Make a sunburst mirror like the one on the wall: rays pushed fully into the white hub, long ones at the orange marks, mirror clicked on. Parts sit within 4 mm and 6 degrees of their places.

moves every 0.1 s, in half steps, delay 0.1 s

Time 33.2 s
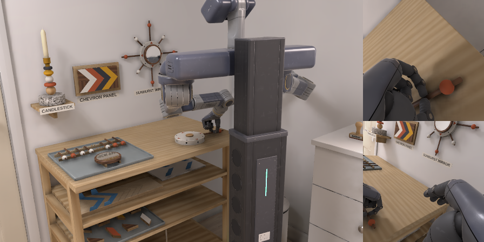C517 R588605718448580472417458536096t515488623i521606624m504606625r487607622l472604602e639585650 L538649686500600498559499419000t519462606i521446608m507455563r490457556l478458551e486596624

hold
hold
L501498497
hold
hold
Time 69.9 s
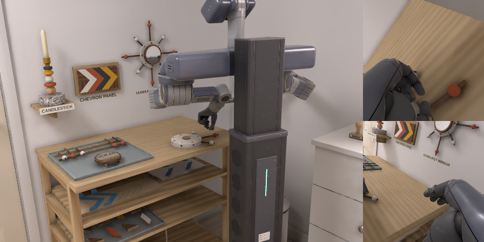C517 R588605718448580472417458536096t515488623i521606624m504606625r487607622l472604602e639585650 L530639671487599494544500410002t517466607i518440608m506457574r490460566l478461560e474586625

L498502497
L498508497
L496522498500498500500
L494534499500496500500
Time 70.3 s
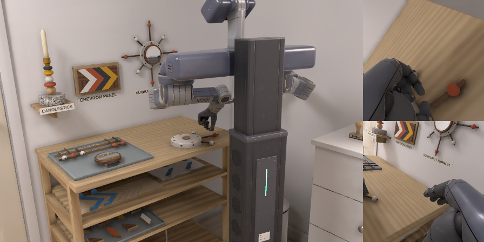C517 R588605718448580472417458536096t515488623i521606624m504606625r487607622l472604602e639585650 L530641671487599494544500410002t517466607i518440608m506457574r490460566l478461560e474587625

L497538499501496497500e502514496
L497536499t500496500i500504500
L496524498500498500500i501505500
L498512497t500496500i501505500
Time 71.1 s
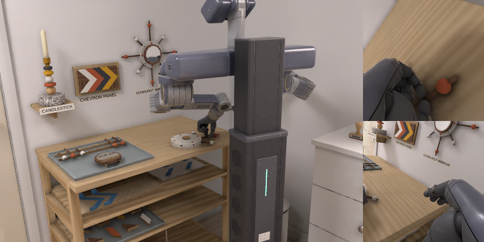C517 R588605718448580472417458536096t515488623i521606624m504606625r487607622l472604602e639585650 L530650672488599493547500412000t517464606i519446608m506457574r490460566l478461560e475591624

Lm500500497r500500497
Li501505497m500500497r500500497l501499497
L497500495t501494498m500500497r500500497
L494500494m500500497r500500497l500500498
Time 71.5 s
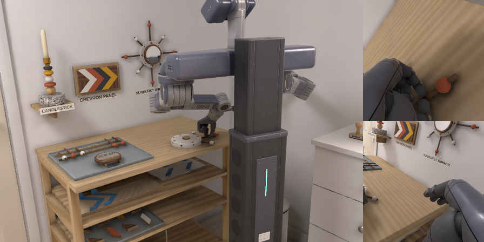C517 R588605718448580472417458536096t515488623i521606624m504606625r487607622l472604602e639585650 L529650672488599493547500412000t518463606i519446608m506457570r490460562l479460556e474591623

Lt501495498m500500497r500500497l500500498
hold
Lm500500497r500499497l500499498
hold
Lt500496499i500504498
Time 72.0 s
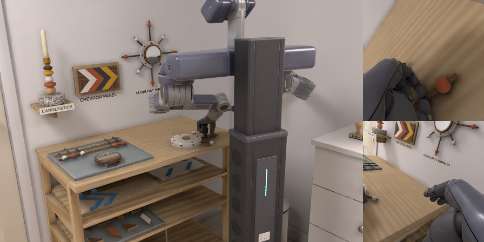C517 R588605718448580472417458536096t515488623i521606624m504606625r487607622l472604602e639585650 L529650671488599493547500412000t518463606i519445608m506457566r490460558l479460553e474591623

L499500498t500499499i500502499m500500501r500500501
Lt500501500i500499500m500500502l500501501
Lt500502500i500498500r500501501
Lt500502500i500497500
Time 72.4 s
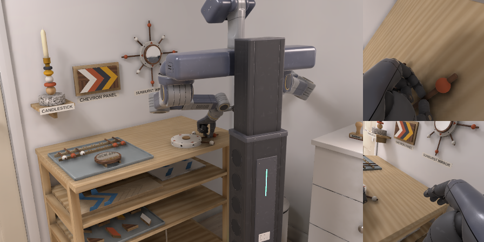C517 R588605718448580472417458536096t515488623i521606624m504606625r487607622l472604602e639585650 L529650671488599493547500412000t517464605i519445608m506457566r490459558l478460552e474591623

hold
Li500499500
L499496498i500498500m500500503r500500502l501500502
L499488498t500500501m500500505r500500504
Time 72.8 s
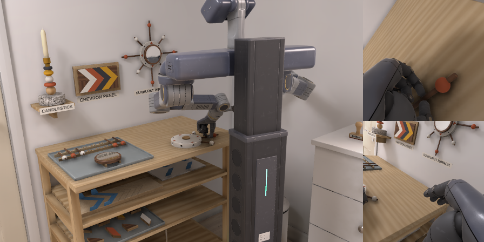C517 R588605718448580472417458536096t515488623i521606624m504606625r487607622l472604602e639585650 L529650671488599493547500412001t517466605i519442608m506457567r490460558l478460553e474591623

L499464498m500500506r500501503l500500502
L495438496r500500502l500500502
L480424494500506500500i499500500m500500503r500500502e471460503
L456424491500516500500l500500502
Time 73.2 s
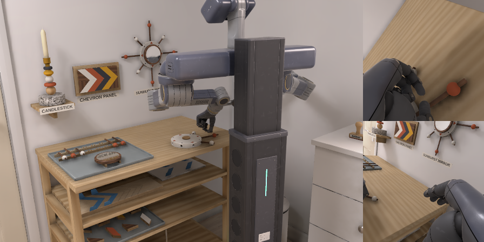C517 R588605718448580472417458536096t515488623i521606624m504606625r487607622l472604602e639585650 L528641671488599493546500411002t517466606i519440608m506457573r491460562l478460556e473589624

L421450485503526501500r500500502
L390482479503536501500r500500502l500500502e374488432
L377500476503542501500e363488403
L374504475502544499500r500499502e373488382
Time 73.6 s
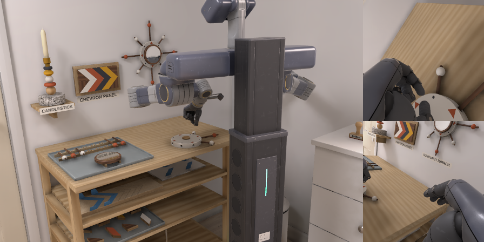C517 R587605718447580472417458536096t515488623i521606624m504606625r487607622l472604602e639585650 L509632668487599498525501403002t517466606i518440608m507457574r491460565l478460558e453582616

L374506475500544500500l501500501e388490365
L374506475503544501500e409482357
L374504475503544501500
L377506476502542499500
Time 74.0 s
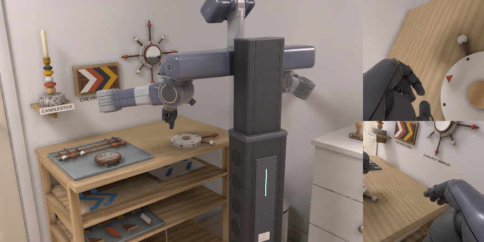C517 R588605718447580472417458536096t515488623i521606624m504606625r487607622l472604602e639585650 L481634663487599504491503400002t517466606i518440608m507457574r491460566l479460559e428579587

L388506478502540499500e471460397
L399504480503536501500e483452423
L404502484503532501500
L406502485502532499500
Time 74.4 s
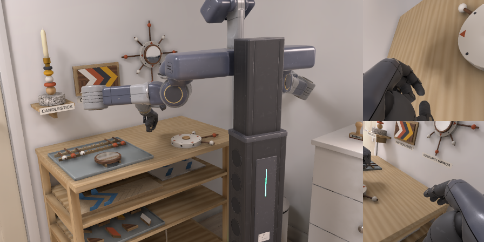C517 R587605718448580472417458536096t515488623i521606624m504606625r487607622l472604602e639585650 L457635659488599508464504407002t517466606i518440608m507457574r491459566l479460559e420571563

L408502484502534499500e505558456
L399504480502536499500e512586468
L386506476502542499500
L381506475502544499500
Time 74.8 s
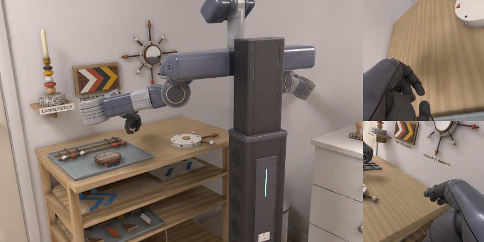C517 R587605718448580472416458536096t515488623i521606624m504606625r487607622l472604602e639585650 L435636655492599512441505419002t517466606i518440608m507457574r491459566l479460559e421581553

L386506479502542499500
L413504483503534501500e500496548
L447502489501520502500e500490536
L476500492501510502500e499490520
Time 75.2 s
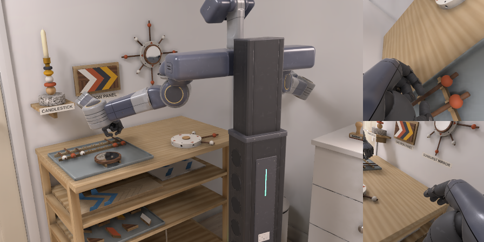C517 R587605718448580472416458536096t515488623i521606624m504606625r487607622l472604602e639585650 L414637652498599516422508438002t517466606i518440608m507457574r491459566l479460559e422586559

L492500495e499496510
L499498498498500501500e502500506
hold
hold
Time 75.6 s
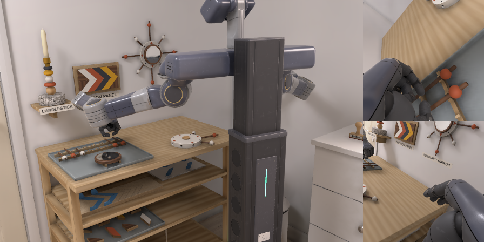C517 R587605718448580472416458536096t515488623i521606624m504606625r487607622l472604602e639585650 L412637651498599515420508441002t517466606i518440608m507457574r491459566l479460559e422585562

L501502497
L501506497
L502516499
L501528502
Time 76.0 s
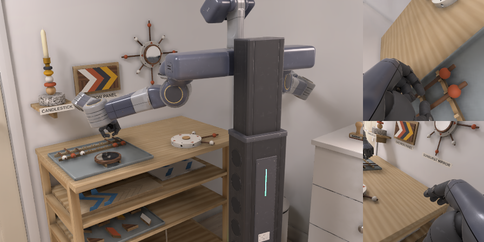C517 R587605718448580472416458536096t515488623i521606624m504606625r487607622l472604602e639585650 L412638651498599515420507440002t517466606i518440608m507457574r491459566l479460559e422585562

L501536502
L500538500499500503500i500501500
L502530499t500496500i500505500
L502516499
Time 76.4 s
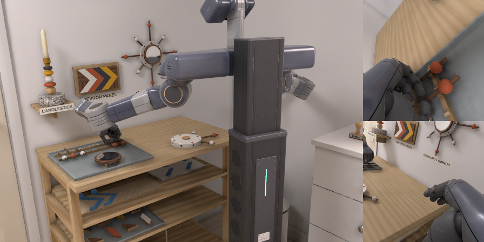C517 R587605718448580472416458536096t515488623i521606624m504606625r487607622l472604602e639585650 L412646652497599515420506440001t517465606i518441608m507457574r491459566l479460559e424589563

L502508499t500496500i501505500
Lt500502500i500501500
Lt501499498i501503498m500500499r499500499l500500499
Lt501496497i501505497m500500497r499500497l500500497
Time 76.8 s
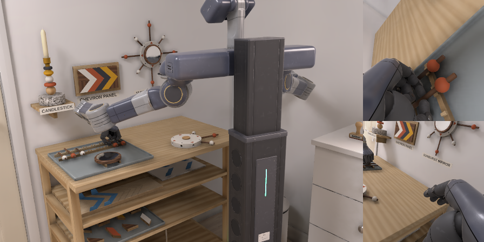C517 R587605718448580472416458536096t515488623i521606624m504606625r487607622l472604602e639585650 L412648652497599515420506440000t517464606i519444608m507457574r491459566l479460559e424590564

Lt501494497i501505497
Li501505498m500500497r500500497l501500497
L501494497m500500497r500500497
L501486497m500500497l500500498e497490502
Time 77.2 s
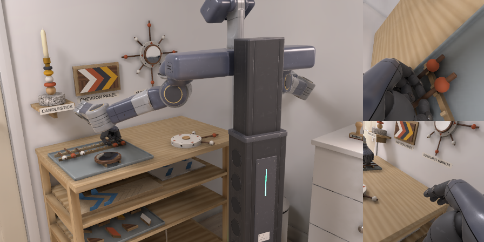C517 R587605718448580472416458536096t515488623i521606624m504606625r487607622l472604602e639585650 L412648652497599515420506440000t518463605i519445608m507457570r490460563l479460556e424590564

L502472499i501506497m500500497r500500497l500500498e494482499
L502458499e493478500
L501458497t501494498m500500497r500499497l500499498e493478500
L499470498
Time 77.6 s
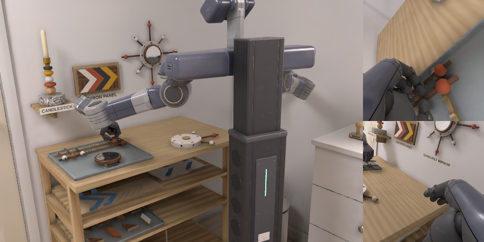C517 R587605718448580472416458536096t515488623i521606624m504606625r487607622l472604602e639585650 L412641652497599515420506440000t518463605i520446608m507457567r490460560l479460554e423587563

L499484498m500500497r500499498l500499498
L502492499
Lm500499498r500499498l500499499
hold
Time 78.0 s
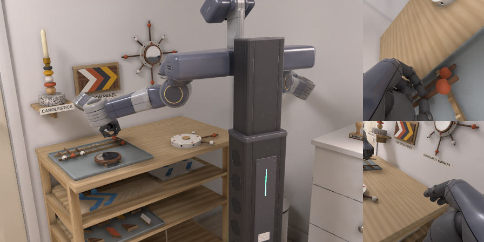C517 R587605718448580472416458536096t515488623i521606624m504606625r487607622l472604602e639585650 L412638652497599515420506440000t518463606i520446608m507457564r490459557l478459552e422585562

hold
Lm500499500r500498499
hold
L502500499
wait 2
L503498498
L513490494
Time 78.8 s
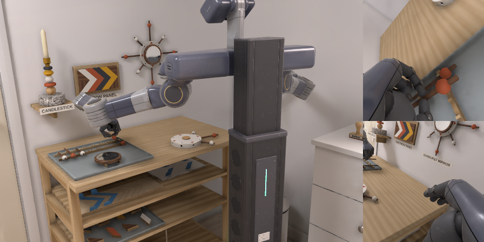C517 R587605718448580472416458536096t515488623i521606624m504606625r487607622l472604602e639585650 L412638652497599515420506440000t518463606i520446608m507455563r490456556l478458551e422585562

L528482489t501496498i500505497
L562476481500502500500
L596476471e499498451
L616484465498504501500i501504498e501498447
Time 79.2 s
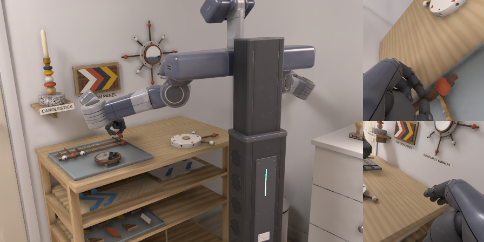C517 R587605718448580472416458536096t515488623i521606624m504606625r487607622l472604602e639585650 L422635649497599515419506441000t518463606i519446608m507455563r490456556l478458551e422585557

L622494463498504501500e504504455
L625498464498504501500e504504466
L625498464e502498475
L623498462499504498500i500504498r499500500e501494487
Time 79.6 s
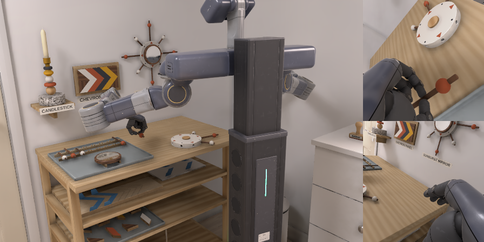C517 R587605718448580472416458536096t515488623i521606624m504606625r487607622l472604602e639585650 L449633642495599514418504443000t518463606i519445608m507455563r490456556l478458551e423585547

L623498462499504498500e499490498
L623500462498504501500
L623500462498504501500r500500501
L622498463498504501500
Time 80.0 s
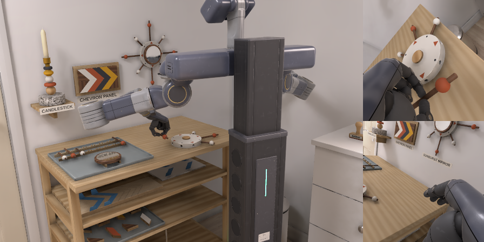C517 R587605718448580472416458536096t515488623i521606624m504606625r487607622l472604602e639585650 L476634634495599512416503445000t518463606i519445608m507455563r489457556l478458551e422582545

L622498463497504499500
L622500463499504498500
L621504462500502500500
L613518464498502501500
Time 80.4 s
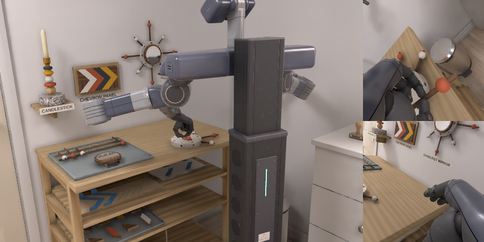C517 R587605718448580472416458536096t515488623i521606624m504606625r487607622l472604602e639585650 L503634626495599512415501448000t518463606i519445608m507455563r490457557l478458551e422583557

L598538471
L561558484
L526568495
L504550502
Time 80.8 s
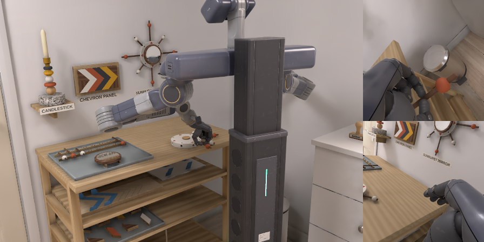C517 R588605718448580472417458536096t515488623i521606624m504606625r487607622l472604602e639585650 L521644621494599510414500448000t518463606i519445608m507455563r490457557l478458551e428595574

L494524506502502499500
L494508506
hold
hold
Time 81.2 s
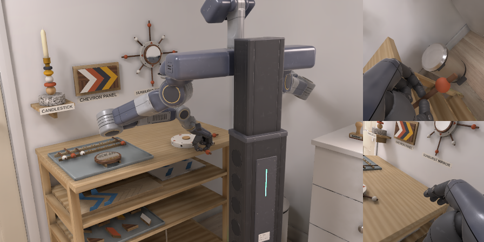C517 R587605718448580472416458536096t515488623i521606624m504606625r487607622l472604602e639585650 L521649623495599511414501449000t518463606i519445608m507455563r490457557l478458551e429598573

hold
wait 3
L498498497
hold
hold
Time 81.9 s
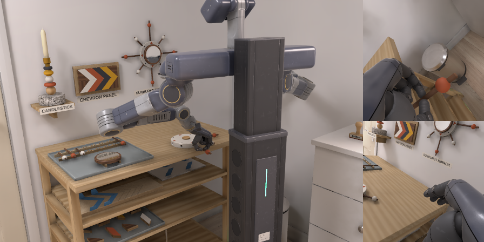C517 R588605718448580472417458536096t515488623i521606624m504606625r487607622l472604602e639585650 L520649623495599511414501449000t518463606i519445608m507455563r490457557l478458551e429598573

L499500498
hold
L499500498498502501500
L500502500497506499500e495482515
L498504501497508499500
L497504502497508499500
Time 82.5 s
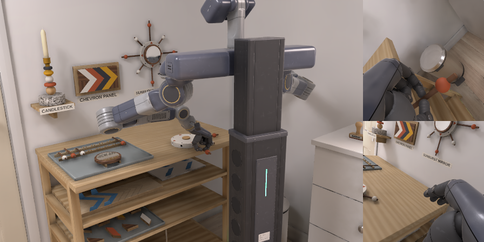C517 R588605718448580472417458536096t515488623i521606624m504606625r487607622l472604602e639585650 L520649623495599510412500452000t518463606i519445608m507455563r490457557l478458551e429596574

L497502502497506499500
L497500499500504500500
hold
hold
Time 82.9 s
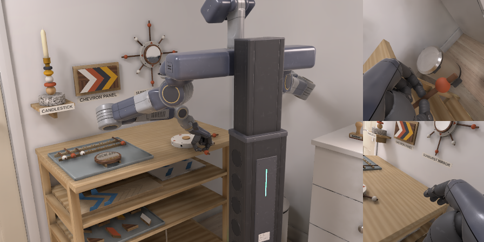C517 R588605718448580472417458536096t515488623i521606624m504606625r487607622l472604602e639585650 L520650623495600509411500455000t518463606i519445608m507455563r490457557l478458551e428593576

L499498498
L498498501
L495498508
L492500513t500497499i501504497
L492500510
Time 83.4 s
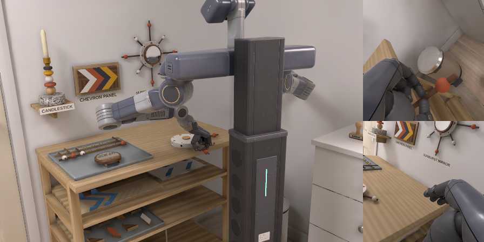C517 R588605718448580472417458536096t515488623i521606624m504606625r487607622l472604602e639585650 L519649625495600509411500455000t518463606i519445608m507455563r490457557l478458551e428593576

L494500506
hold
L500498500
hold
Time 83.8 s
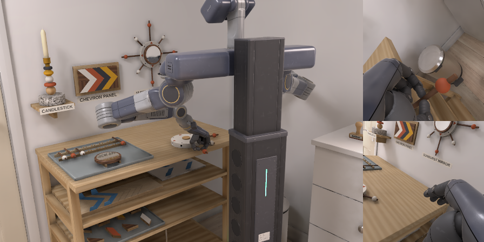C517 R587605718448580472417458536096t515488623i521606624m504606625r487607622l472604602e639585650 L518650626495600509411500455000t518464606i519446607m507455563r490457557l478458551e427592577

hold
L497500502
L494500506503500501500
L493502512
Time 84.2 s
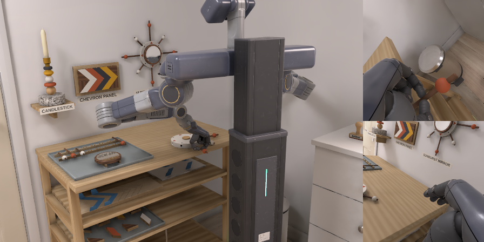C517 R588605718448580472417458536096t515488623i521606624m504606625r487607622l472604602e639585650 L518650627495599509411500455000t518464606i519446607m507455563r490457557l478458551e427591577

L491502515503500501500
L492500513503500501500
L494500509503500501500
hold
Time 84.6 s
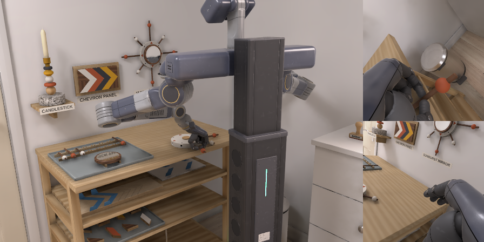C517 R587605718448580472417458536096t515488623i521606624m504606625r487607622l472604602e639585650 L516650630495599511411500455000t518464606i519446607m507455563r490457557l478458551e427591577

hold
L499500498t501495498
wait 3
Lt500498499i500502499
Lt500501500i500501500
Lt500502500i500499500
